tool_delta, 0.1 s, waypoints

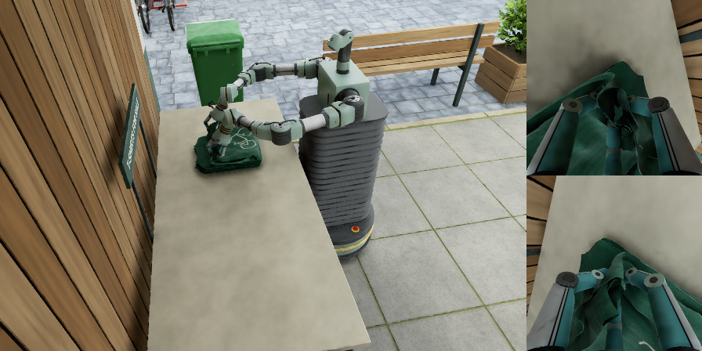R -331 1219 1800, -44 89 -8, 88 45 15, 5, tips 0 -14 143, 7 5 141, -7 5 142. L -296 1218 1585, -45 89 -7, -88 -45 -15, 7, tips 0 12 144, 9 -7 142, -8 -7 142. Base. Camera 2117, -2 65 76, 100 4 0

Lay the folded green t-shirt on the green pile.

R500501500500500500503t500519489i479488484m523486482 L501499500500500500502t500480487i479515483m521515483 B500500500
